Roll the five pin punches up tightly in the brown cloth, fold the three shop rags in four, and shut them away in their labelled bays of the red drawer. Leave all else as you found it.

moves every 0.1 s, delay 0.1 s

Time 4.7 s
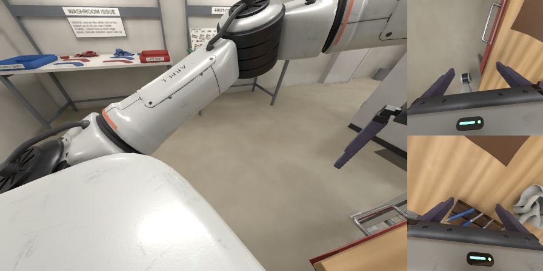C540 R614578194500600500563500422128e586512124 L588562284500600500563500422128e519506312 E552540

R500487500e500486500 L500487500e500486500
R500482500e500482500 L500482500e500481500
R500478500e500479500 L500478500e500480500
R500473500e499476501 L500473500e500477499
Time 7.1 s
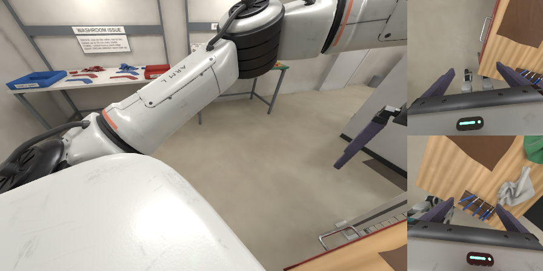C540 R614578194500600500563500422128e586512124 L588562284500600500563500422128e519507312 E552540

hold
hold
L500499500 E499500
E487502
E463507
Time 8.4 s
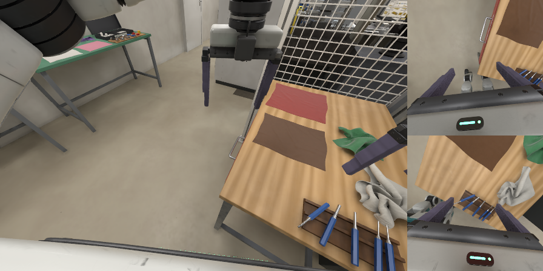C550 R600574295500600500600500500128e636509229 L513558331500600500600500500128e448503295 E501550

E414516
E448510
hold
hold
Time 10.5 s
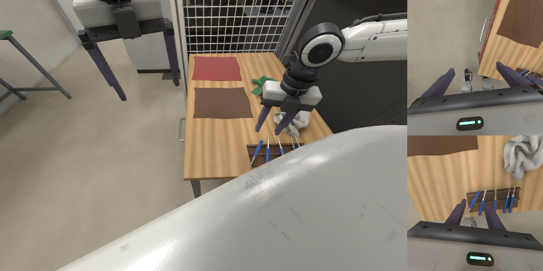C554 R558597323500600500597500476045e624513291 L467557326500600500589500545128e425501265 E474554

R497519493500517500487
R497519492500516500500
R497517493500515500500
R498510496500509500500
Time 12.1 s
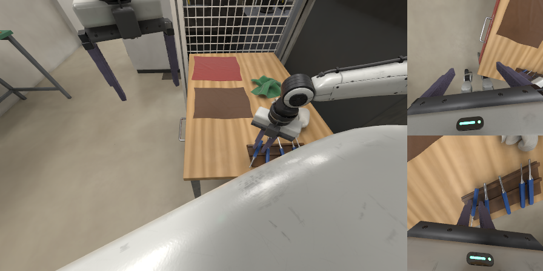C554 R557619318500600500585500448021e623523296 L467557326500600500589500545128e425501265 E474554

R499505500
hold
hold
hold
R500500500500500500492
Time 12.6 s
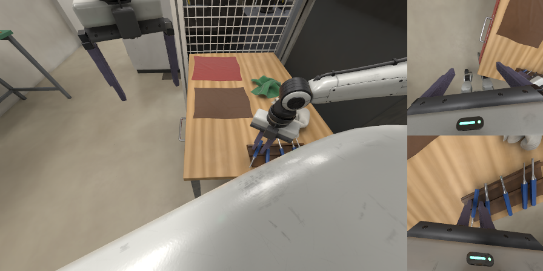C554 R557620319500600500585500448021e623523297 L467557326500600500589500545128e425501265 E474554

hold
hold
hold
R500500500500500500494
hold
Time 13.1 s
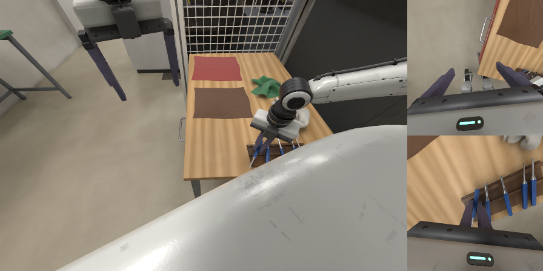C554 R557620319500600500585500448014e623523297 L467557326500600500589500545128e425501265 E474554

R500500500500500500494
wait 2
R500492501
R499485503
R499482503
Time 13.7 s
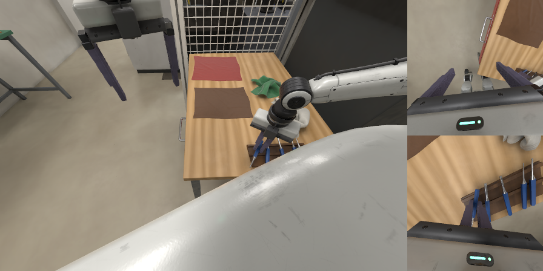C554 R557619319500600500585500448013e623523296 L467557326500600500589500545128e425501265 E474554

R499482505
R494484516500496500500e491480508
R490487527500491500500
R487489532499489500500
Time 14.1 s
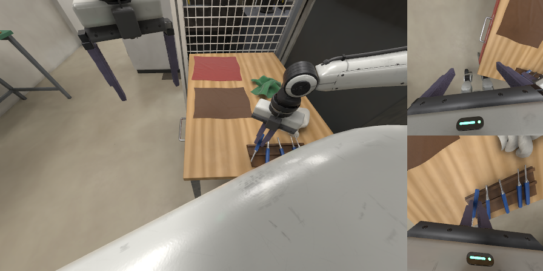C554 R556611323500600501586500450013e621519297 L467557326500600500589500545128e424501265 E474554

R486490534500488500500
R485494539501488501500
R484499545501489501500
R483502548501489501500e464490525
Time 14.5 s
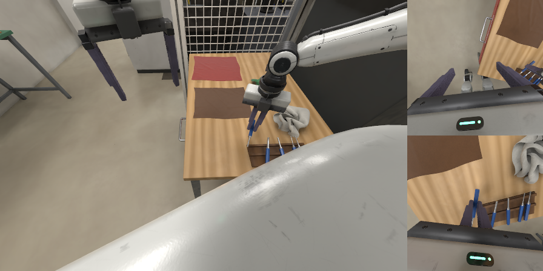C554 R549608338500600500594500466013e609508307 L467557326500600500589500545128e425501265 E474554

R483502548501489501500e464496524
R484501548501489500500e467503522
R484501548501489500500
R484502549501489500500
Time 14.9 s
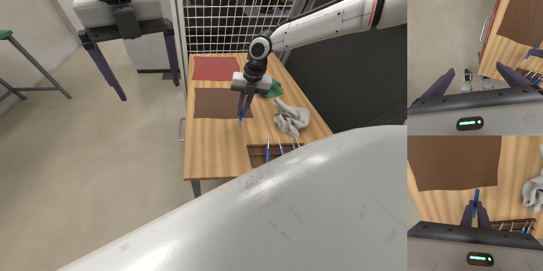C554 R541609359500600499598500483013e593506318 L467557326500600500589500545128e425501265 E474554

R485502549501489500500
R486502548501489500500e462514516
R487502542501490500500e452504512
R493500525502494500500e467496505 L500500500
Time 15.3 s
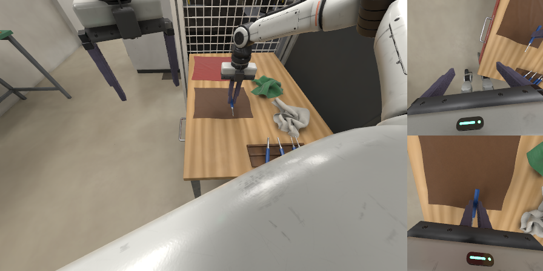C554 R534610380500600499600500500013e576512326 L467557326500600500589500545128e425501265 E474554

R499497509
hold
R502499500
hold
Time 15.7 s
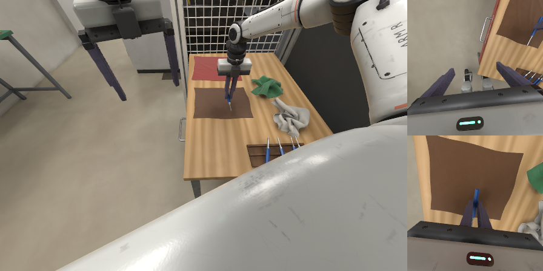C554 R531610386500600500600500505013e568512327 L467557326500600500589500545128e425501265 E474554

R502500500
R506498498500501500500
R511497495
R516496492500502500500
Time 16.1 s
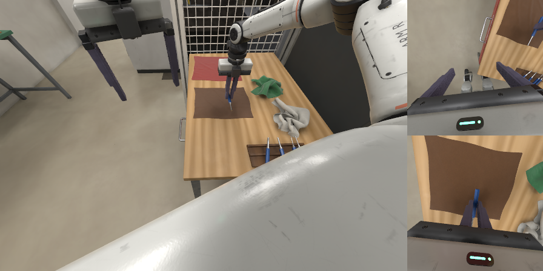C554 R533610386500600500600500505013e569511327 L467557326500600500589500545128e425501265 E474554

R521494489e524493493
R525493485499502500500e532494489
R529492481499503500500e536494486
R532491476499503500500e541495482
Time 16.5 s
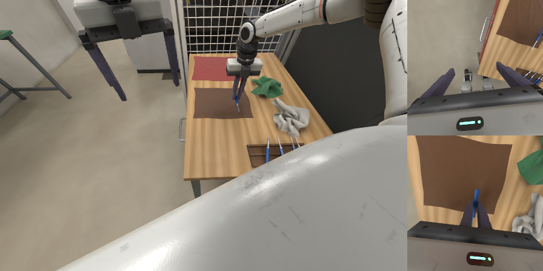C554 R542608381500600501600500502013e579508324 L467557326500600500589500545128e425501265 E474554

R533491473499503500500e544499479
R532493470e545504476
R529494468499502499500e544510474
R526494467e542516473
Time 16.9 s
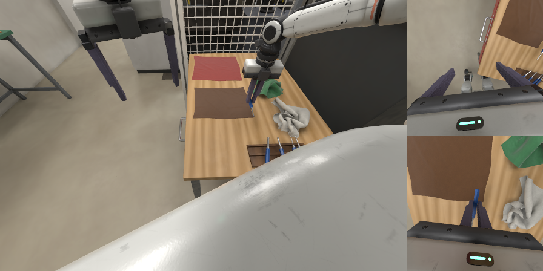C554 R556604370499600500600501498013e599507315 L467557326500600500589500545128e425501265 E474554

R523495467e540522472
R519496468e535527473
R515497470499499500500e529531475
R512498470e524537477
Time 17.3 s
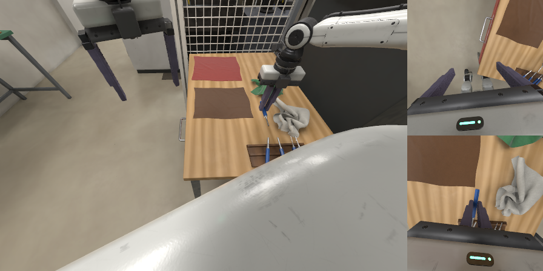C554 R566602356499600501600501497013e617517302 L467557326500600500589500545128e425501265 E474554

R510498471499498499500
R507498472499498499500
R503498473499498499500
R500499471499497499500
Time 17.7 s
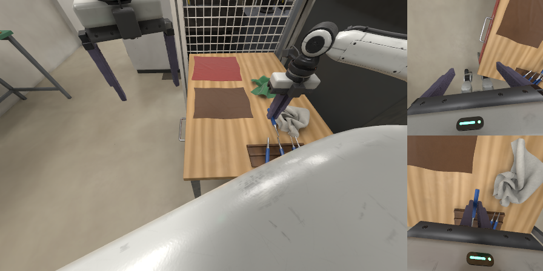C554 R570601343499600501600501499013e626535292 L467557326500600500589500545128e425501265 E474554

R496498471499496499500
R491497474499497500500
R490496480499498500500e500509498
R492497488e499506501
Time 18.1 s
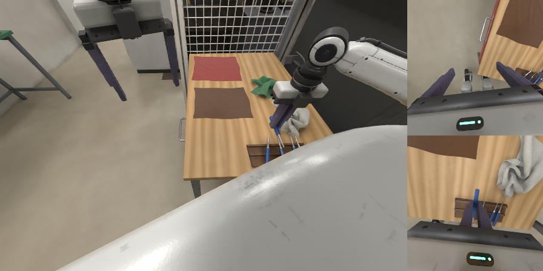C554 R568600331500600500600500504013e628545287 L467557326500600500589500545128e425501265 E474554

R495499494499499500500e499502502
hold
hold
hold
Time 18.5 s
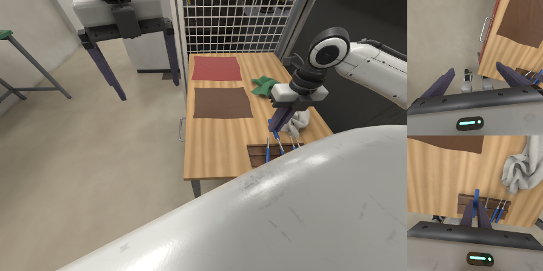C554 R566599328500600500600500506013e628547288 L467556326500600500589500545128e425501265 E474554

hold
Re498511500
Re496517501
Re495519501
Re495518501
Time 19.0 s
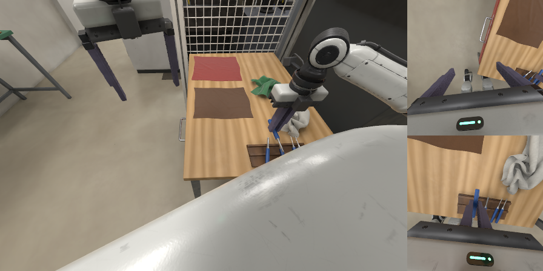C554 R566599328500600500600500506013e627551288 L467557326500600500589500545128e425501265 E474554

R497502505e493515505
R490508517e493502514
R486513527e491492521
R485514531501500500500e487500522
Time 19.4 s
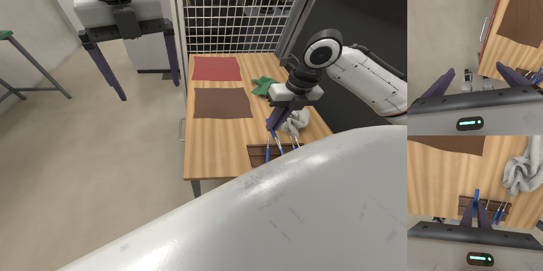C554 R564601331500600499600500506013e623556291 L467557326500600500589500545128e425501265 E474554

R484514532e482511521
R483515531
R483515531501500501500
R484515531
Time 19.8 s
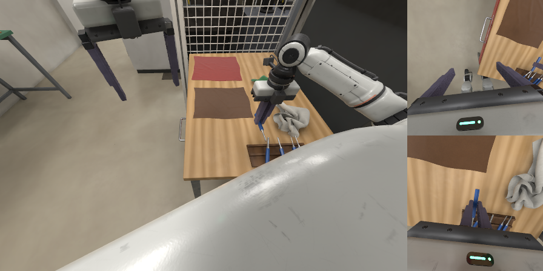C554 R558607344500600499600500505013e615560301 L467557326500600500589500545128e425501265 E474554

R483514533
R479510538
R476506543
R476505545
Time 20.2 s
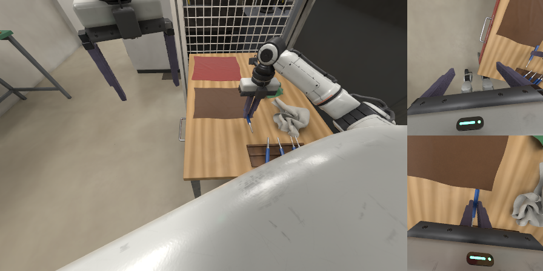C554 R549613359500600499600500506013e601567310 L467557326500600500589500545128e425501265 E474554

R476505545
R476505544
R476506544e458486521
R476506544e455481520
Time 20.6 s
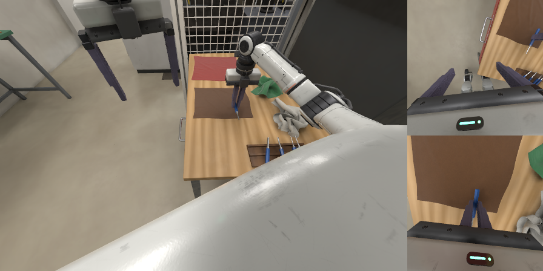C554 R539615378500600499600500506013e582566320 L467557326500600500589500545128e425501265 E474554

R479506539e456481515
R487508524
R495510510
R498511505
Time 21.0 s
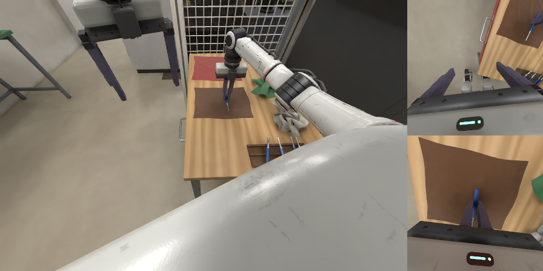C554 R531618393500600499600500506013e564558327 L467557326500600500589500545128e425501265 E474554

R498511504
R498508502
R499505500
R500505500
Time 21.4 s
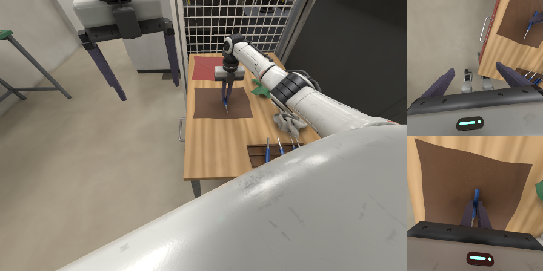C554 R530623395500600500600500506013e561559327 L467557326500600500589500545128e425501265 E474554

R500504500
R500502500
hold
hold
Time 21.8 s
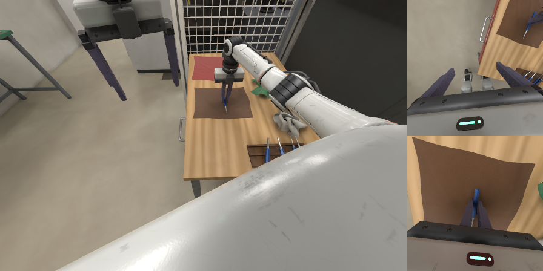C554 R530624395500600500600500505013e561559327 L467557326500600500589500545128e425501265 E474554

R500498500500500500510
R500498500500500500509
hold
R500498499
